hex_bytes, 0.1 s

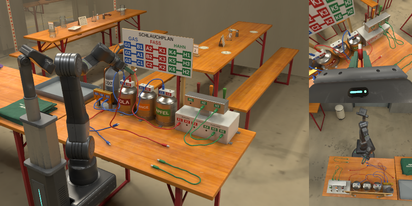R -136 676 1819, 67 65 36, 47 0 -89, 14. Base. Camera 1099, 0 43 90, 100 1 0

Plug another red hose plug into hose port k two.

8B57126D58778BC7B9FFF800800800
